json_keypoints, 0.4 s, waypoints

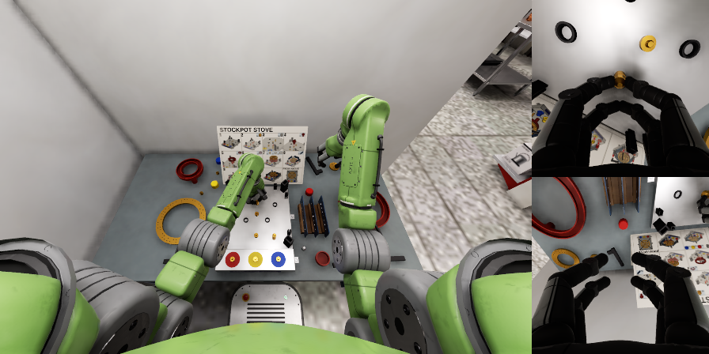R 529 -230 320, 28 -2 -96, 7 100 0, 30, tips 18 -23 146, 18 23 147, -18 23 147, -18 -23 147. L 518 54 56, -1 0 -100, -58 81 0, 8, tips 18 11 146, 18 -13 146, -18 -5 143, -18 4 142. Base. Head 0 55. Camera 106 0 825, 57 0 -82, 0 -100 0
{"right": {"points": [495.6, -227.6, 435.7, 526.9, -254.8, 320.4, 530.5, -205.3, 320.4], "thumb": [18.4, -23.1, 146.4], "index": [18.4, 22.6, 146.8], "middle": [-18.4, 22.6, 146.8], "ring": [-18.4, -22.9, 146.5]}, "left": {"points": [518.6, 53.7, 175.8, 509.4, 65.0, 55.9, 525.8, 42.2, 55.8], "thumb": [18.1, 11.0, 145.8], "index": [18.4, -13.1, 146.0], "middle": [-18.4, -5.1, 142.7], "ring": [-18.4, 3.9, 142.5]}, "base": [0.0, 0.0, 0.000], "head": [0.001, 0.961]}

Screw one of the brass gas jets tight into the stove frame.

{"right": {"points": [495.2, -228.0, 435.8, 526.5, -255.4, 320.5, 530.1, -205.5, 320.5], "thumb": [18.4, -23.1, 147.0], "index": [18.4, 22.9, 146.9], "middle": [-18.4, 22.9, 146.9], "ring": [-18.4, -23.0, 146.9]}, "left": {"points": [520.0, 36.1, 176.1, 523.2, 45.7, 56.1, 516.4, 26.9, 56.1], "thumb": [18.2, -23.5, 122.3], "index": [18.4, 34.7, 108.5], "middle": [-18.4, 33.0, 111.7], "ring": [-18.4, -34.2, 111.1]}, "base": [0.1, 0.0, 0.000]}
